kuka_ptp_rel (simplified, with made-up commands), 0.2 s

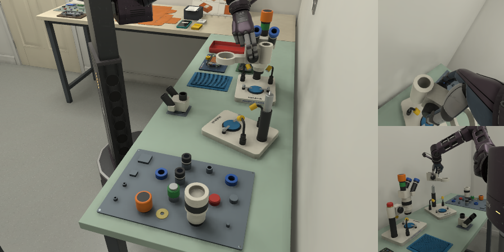R joints 21 128 -48 102 78 -64 126, 261 -633 300, 26 -13 -96, -47 -88 -1, 66, tips 11 0 105, 20 79 105, 5 79 105, -8 36 47, -19 35 42. Torso joints 693. Base. Camera -270 -1376 651, 32 74 -59, 92 -39 0

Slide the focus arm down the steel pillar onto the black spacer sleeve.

PTP_REL {A1 -4.90, A2 -1.75, A3 3.40, A4 -10.59, A5 5.02, A6 -3.55, A7 -1.85}
GRIP(51.1)
SET_thumb({thumb_x 1.1, thumb_y 0.9, thumb_z -0.2})
SET_torso({t1 -1.6})
